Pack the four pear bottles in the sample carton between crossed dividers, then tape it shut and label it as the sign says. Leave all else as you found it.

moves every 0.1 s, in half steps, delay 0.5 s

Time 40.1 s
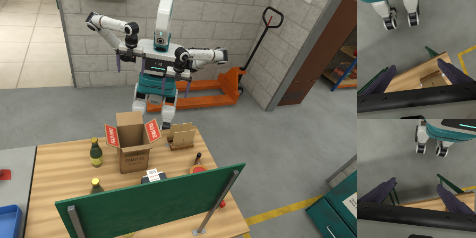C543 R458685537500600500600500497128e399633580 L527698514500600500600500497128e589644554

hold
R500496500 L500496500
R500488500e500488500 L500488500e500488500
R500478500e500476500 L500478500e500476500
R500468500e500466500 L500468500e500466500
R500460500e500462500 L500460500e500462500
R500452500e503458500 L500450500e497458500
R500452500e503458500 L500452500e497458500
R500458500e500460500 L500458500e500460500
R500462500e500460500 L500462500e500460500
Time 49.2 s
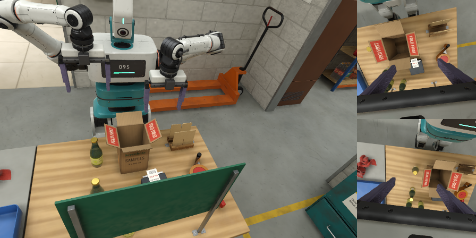C543 R438635419500600500595500530128e369584439 L510648421500600500595500530128e557594480

hold
hold
hold
hold
L500502497
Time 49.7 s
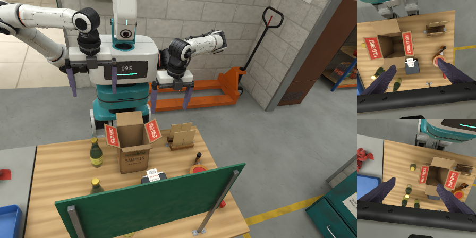C543 R442635417500600500594500534128e371584435 L515648421500600500594500534128e558594481

L500504490497500500500
L502508481492500501500
L502514474489502501500
L502518464486502502500
L502520454482502504500
L501520446478504503500
L502522438475506503500
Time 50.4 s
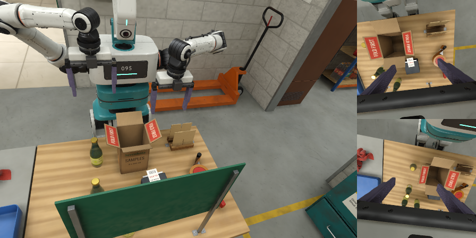C543 R442635417500600500594500534128e371584435 L515649420500600498594501534128e558595481

L502522431472508504500
L501520426468510503500
L497518422465512503500e516520499
L492514421462514504500
L490508422458516503500
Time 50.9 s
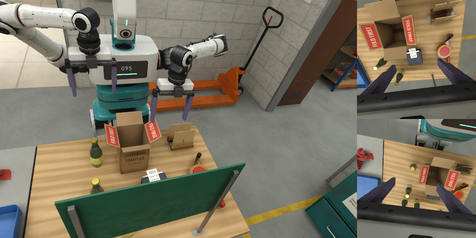C543 R442635417500600500594500534128e371584435 L515654407497598482595509530128e561599480

L483502424456520504500
L475496428455524503500
L465490438452528504500
L456482452451532505500e522534507
L450468464448536503500e520530510
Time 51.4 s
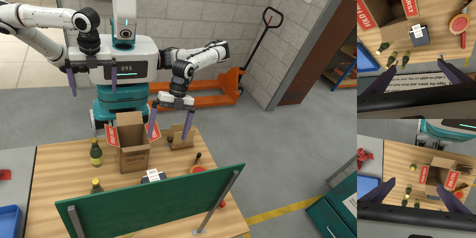C543 R442635417500600500594500534128e371584435 L514659386490587452597519515128e566606479

L447436474439542494500e520526513
L448392486426548479500e518516519
L448356506411550465500e516506525
L443348535404552457500
L437358565404552452500
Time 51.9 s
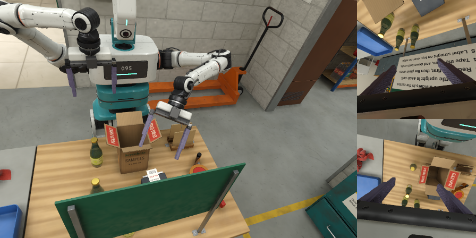C543 R442635417500600500594500534128e371584435 L505656369471558424595522480128e572615480

L435384591404552444500
L437416613407552441500e513496530
L440454628409552441500e515506527
L450492635413552439500e512502527
L464526636416552436500e509500527
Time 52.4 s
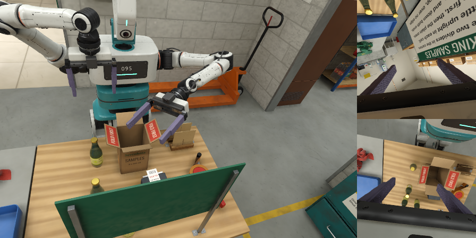C543 R442635417500600500594500534128e371584435 L490623372440508420572461442128e576617487

L483558631423552433500e511502529
L505580619430552434500
L527598603437552434500
L549608588443550433500
L568608572450546434500
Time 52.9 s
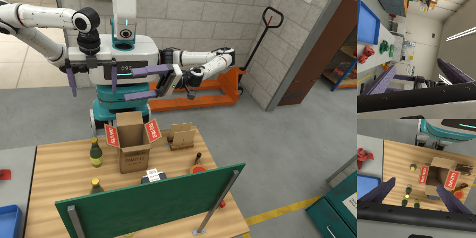C543 R442635417500600500594500534128e371584435 L474609405409499459507401488128e579616495

L586604558460544434500
L602596545466540436500
L610584534473536439500e505506516
L613568526479532441500e505506514
L614554522484528445500
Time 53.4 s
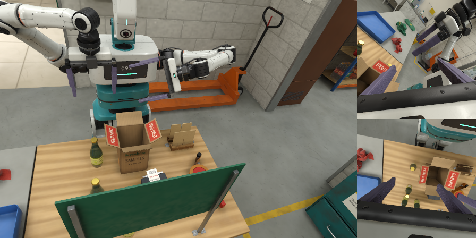C543 R442635417500600500594500534128e371584435 L481634435411544492459428557128e581616503

L612540518489524449500
L606530516494520452500
L596518513496516456500
L584510512498514463500
L571504512499510469500
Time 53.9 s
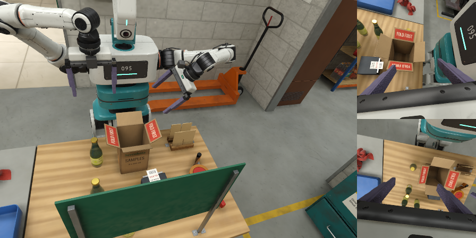C543 R442635417500600500594500534128e371584435 L510657445448585499457475587128e583617509

L560502511499506474500
L548498509500504480500
L535498507501504486500
L520498503502502491500
L509500502
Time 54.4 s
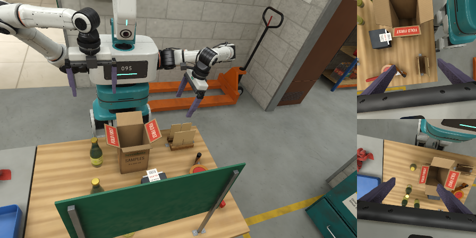C543 R442635417500600500594500534128e371584435 L537664449485599499467496594128e584618512

L503500500501500498500
L500500500
hold
L500500500500500500472
R500502500498506499500 L500516500
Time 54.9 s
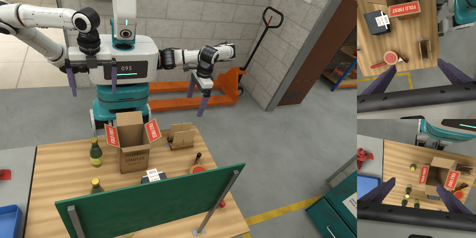C543 R442635417500600500594500534128e371584435 L547663451499600500470500595128e584618513

R500504500498518499500 L498540499500500500460
R500506497497530498500 L498568499500502500460
R500508497494538498500e492502504 L500590500500502500460
R500510497494548495500e488506499 L499598502500500500460
R498512496492558494500e485510496 L500592500497498500460
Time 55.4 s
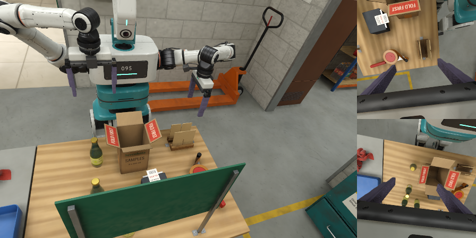C543 R442635417500600499595500533128e371584435 L547665451500600500470500595128e584618513

R499514494492564491500e484506501 L500576500497500500469
R501514496493566490500e484508501 L500556500
R500512497494566488500e484512495 L499532502500500500500
R498514496493566487500e485514493
R499514494494566485500e485514493
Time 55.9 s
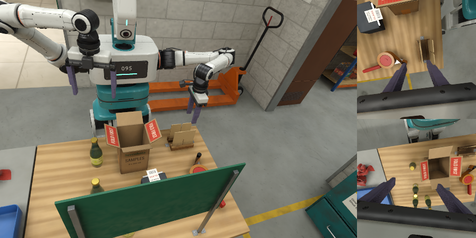C543 R442638416503600493600497492128e368585436 L547688451500600500470500595042e586627515

R501512496495566484500e487516490
R500512497495566484500e486516492
R500512497496566482500e486516492 L501500498
R501512496497564480500e485512496
R501512496497564478500e485512496
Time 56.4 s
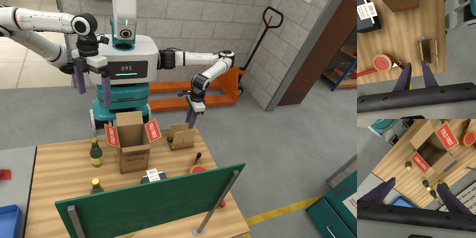C543 R442642415507598483574484435128e364588435 L547696452500600500470500595030e587629515

R500512497497564478500e486508502
R500512497498564476500e487510500
R501510496499564474500e486512499
R501510496501562473500e486510502
R500512497502562471500e487512497
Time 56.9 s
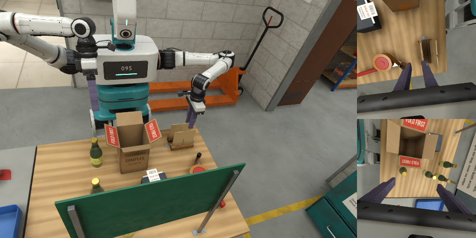C543 R442645414512596474518472406128e360591433 L547696451500600500470500595030e587629515

R500512497500562470500e486510499
R500510497500558470500e486508505
R500508497503554470500e488514499
R501508498503548472500e491512496
R501508498503540477500
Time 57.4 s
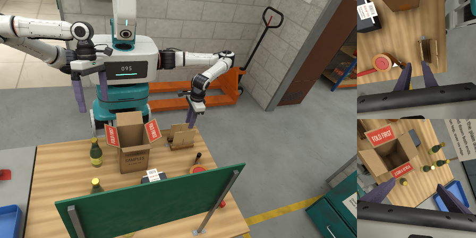C543 R442648413517592465455475414128e356594433 L547696451500600500470500595030e587629515

R501506498503530482500
R498502499501522488500
R498502499500512493500
hold
hold
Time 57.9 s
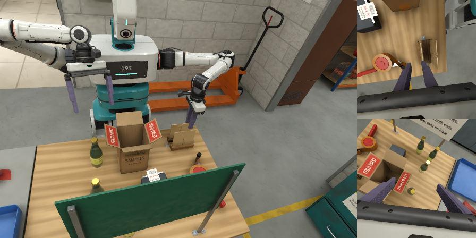C543 R442651412521588457416494446128e353597433 L547696451500600500470500595030e587629515

L499504502500500500497
L498522509500500500497
L498542516500498500500
L498552519
L498556519
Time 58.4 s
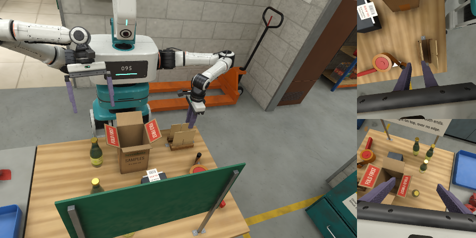C543 R442651412522587455410500456128e352597434 L547696451500600500470500595030e587629515

L499552514
L500546510
L499540504500498500500
L499538502
L500536500
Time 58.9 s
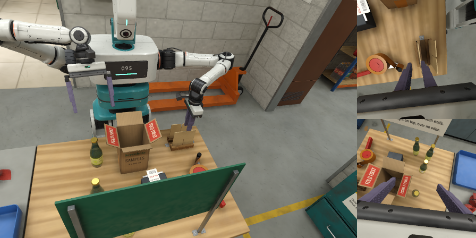C543 R442651412522587455410500455128e352597434 L547707455500600500469500595027e587634518

L501530498
L501518498
hold
hold
L500498500500500500496
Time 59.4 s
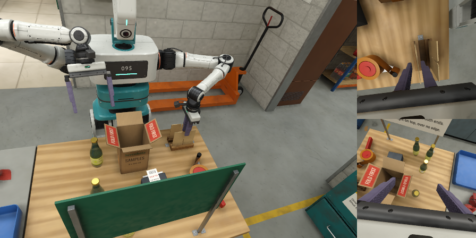C543 R442651412522587455410500455128e352597434 L546718457500600500468500595027e588637518

hold
L500500500500500500496
L500500500500500500496
Le500492500
L499500502500500500496
L498500499500500500496
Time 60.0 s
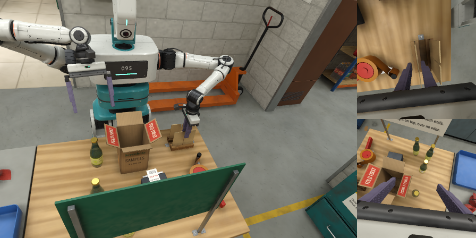C543 R442651412522587455410500455128e352597434 L547721456500600500468500595025e588638517

hold
L500500500500500500496
hold
L500500500500500500497
hold
